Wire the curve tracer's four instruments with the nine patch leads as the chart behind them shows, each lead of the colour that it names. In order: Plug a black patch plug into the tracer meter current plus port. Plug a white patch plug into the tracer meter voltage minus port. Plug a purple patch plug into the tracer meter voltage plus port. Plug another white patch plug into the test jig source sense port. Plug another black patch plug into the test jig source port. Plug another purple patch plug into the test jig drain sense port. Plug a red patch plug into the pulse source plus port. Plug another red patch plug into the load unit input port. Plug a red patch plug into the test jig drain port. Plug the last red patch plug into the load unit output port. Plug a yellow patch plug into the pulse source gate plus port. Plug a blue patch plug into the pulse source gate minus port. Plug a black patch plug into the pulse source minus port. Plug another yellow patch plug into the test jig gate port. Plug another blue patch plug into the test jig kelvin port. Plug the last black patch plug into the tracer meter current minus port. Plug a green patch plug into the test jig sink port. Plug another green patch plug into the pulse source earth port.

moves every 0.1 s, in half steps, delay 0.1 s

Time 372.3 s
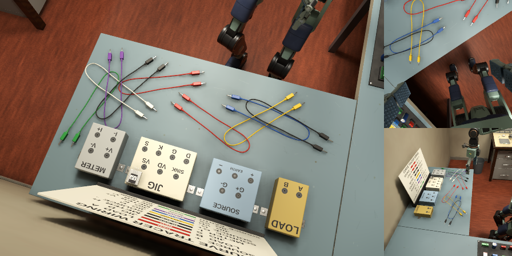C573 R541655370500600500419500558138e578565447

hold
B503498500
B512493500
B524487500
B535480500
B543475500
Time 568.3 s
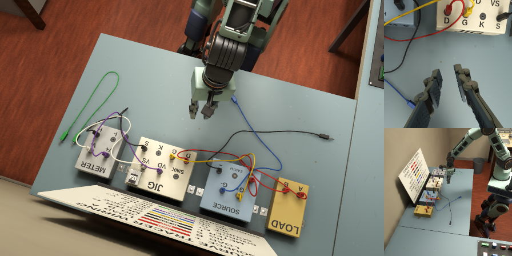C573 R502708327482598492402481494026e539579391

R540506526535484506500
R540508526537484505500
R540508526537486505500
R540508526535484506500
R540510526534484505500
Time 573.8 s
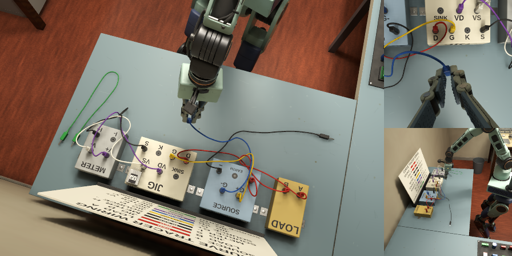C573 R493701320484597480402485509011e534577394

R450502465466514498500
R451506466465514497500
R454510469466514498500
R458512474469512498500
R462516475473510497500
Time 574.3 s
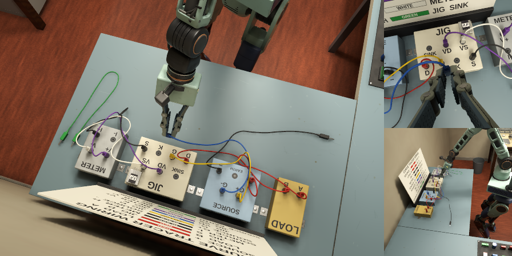C573 R480702311480586453404492526011e520576396

R462530475473510497500
R466544474476508497500
R481548482485504498500e405546493
R495542491
R501526499
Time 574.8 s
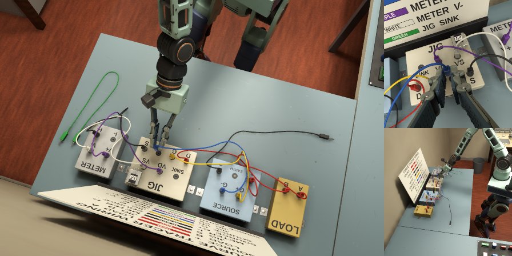C573 R471712305478577440406499534011e494584396

R501510501500500500500
hold
hold
R500514500
R499528499
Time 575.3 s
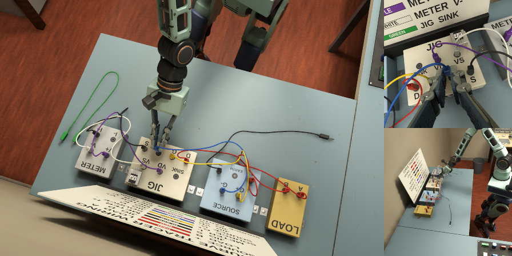C573 R471714305478576439406499534011e491587395

R497534500
R499530501
R501526501
R500524500
R501530499503500497500
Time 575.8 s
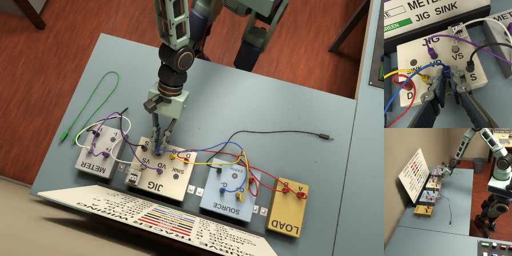C573 R471721305478576439406499534011e487592392

R501530499
R501534499506502497500
R500538497
hold
hold
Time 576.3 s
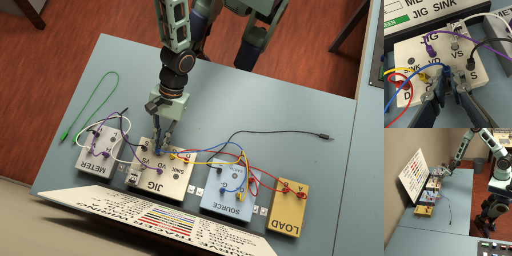C573 R471723305477576439406499534011e486594389

R500520500
R500508500503500497500
R500500500
R500494500
hold
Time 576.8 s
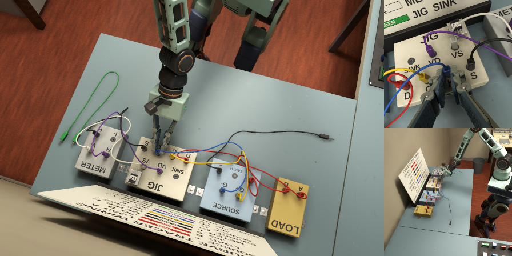C573 R471723305478576440406500534011e486594390

hold
R501496501
hold
hold
R501496501497500500515
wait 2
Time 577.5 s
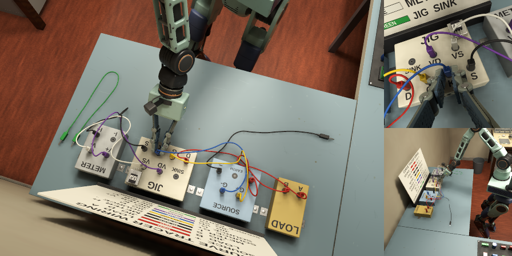C573 R471723305478576439406500534019e486593390

hold
R505488512
R513464529
R527444543503502495500
R550440547508508488500
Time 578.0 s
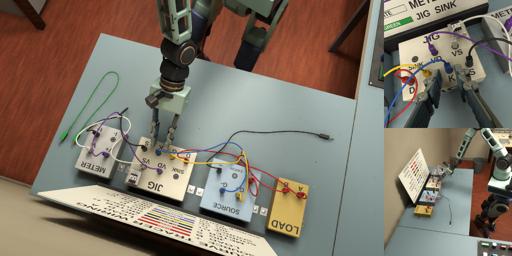C573 R473718310478576439406500534026e487590394

R564452539511514482500
R572468527514518477500
R568482517514522474500
R566490508513522472500
R568494501511520474500
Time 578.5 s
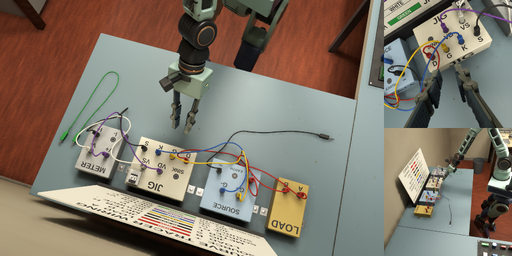C573 R490708318486586450414514549026e508576400

R569496500514520474500
R571498498514520474500
R572500497514522474500
R568504498514522474500
R571506498513520472500
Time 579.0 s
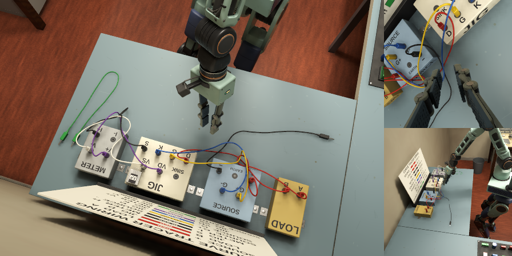C573 R509707318500593463431527567026e530575396

R572506497514522471500
R571504495514522471500
R571502495513520472500
R572504497513520472500
R574504496513522472500
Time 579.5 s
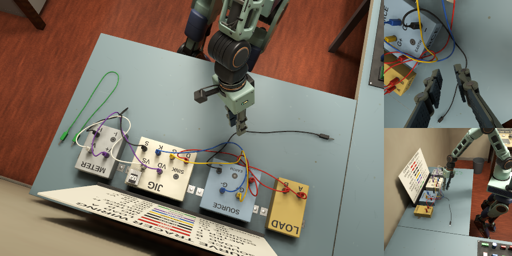C573 R529708317519595473454532583026e535578392

R571502495513522472500
R571502498513520472500
R571502495513522470500
R571504495512522471500
R571506495513520472500
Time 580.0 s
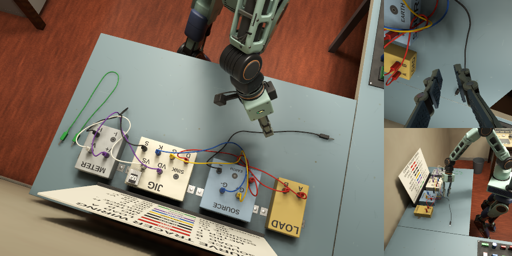C573 R549709316538590480481529594026e537581387

R572506497513520472500
R570508497514522471500
R571508498514522471500
R571512498512522471500
R569514500512522471500
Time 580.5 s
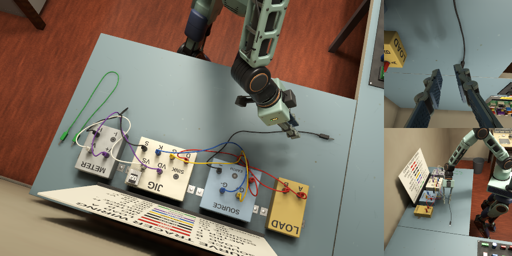C573 R568711315557580481507518598026e536586382

R568518501513522472500
R569522500511520474500
R575528500510518475500
R575534503510516481500
R565536504506510489500
